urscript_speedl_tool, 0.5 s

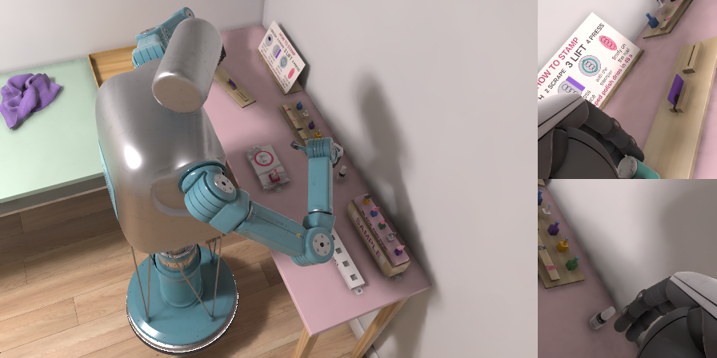R 293 1231 963, 0 100 1, 66 -1 75, 36, tips 15 21 124, 24 72 126, 7 73 125. L -109 1356 1587, 7 100 0, -100 7 -2, 15, tips 15 -30 124, 22 -60 126, 4 -60 125. Base. Camera 2213, 7 80 59, 100 -9 0

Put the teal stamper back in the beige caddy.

speedl(in_tool([0.000, 0.001, 0.000, 0.00, 0.00, 0.00]), a=5) # right
rq_move(159) # right
set_thumb([0.000, 0.000, 0.000]) # right
set_index([0.000, 0.000, 0.000]) # right
set_middle([0.000, 0.000, 0.000]) # right
speedl(in_tool([-0.015, 0.010, 0.023, -0.07, 0.02, 0.00]), a=5) # left
rq_move(255) # left
set_thumb([0.000, 0.000, 0.000]) # left
set_index([0.000, 0.000, 0.000]) # left
set_middle([0.000, 0.000, 0.000]) # left
set_base([0.000, 0.000, 0.000])
